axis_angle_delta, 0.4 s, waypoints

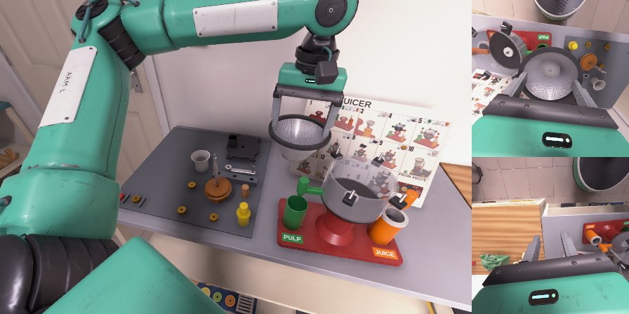R 546 -390 362, 0 0 -100, -50 87 0, 43. L 513 167 324, 0 1 -100, -31 95 1, 93. Base. Head 36 40. Camera 124 49 566, 62 45 -64, 59 -81 0

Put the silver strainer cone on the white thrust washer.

right position: 0.0 -0.1 0.0
left position: 3.5 -11.2 0.3; rotation: -0.25 -0.09 -0.96 1.3; gripper: 10.1
base: 0.0 0.0 0.0
head: -0.1 0.0
